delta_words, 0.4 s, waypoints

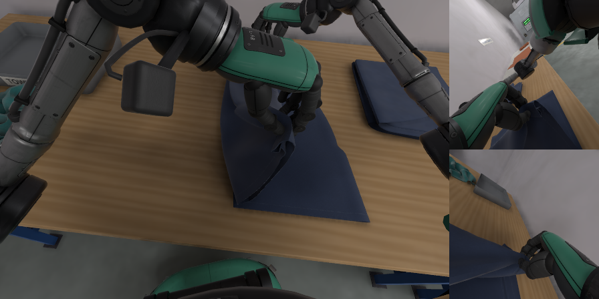R 109 329 549, -24 95 19, -76 -30 57, 0, tips 17 45 122, 21 59 125, 4 58 124, -12 54 122, -27 56 110. L 87 221 181, 29 96 1, -96 29 -3, 0, tips 16 -40 123, 21 -56 125, 4 -56 125, -13 -51 121, -28 -52 110. Base. Head -12 48. Camera 446, 3 84 54, 100 -3 0

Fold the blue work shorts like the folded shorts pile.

R right 14 down 13 near 1 tipaway 2 ccw 2 tipleft 3t501508497i499493498m500498499r500500500l500500500 L right 41 down 26 near 3 tipleft 6 close 1t501487495i499510496m499504499r500500500l500499500 E500501
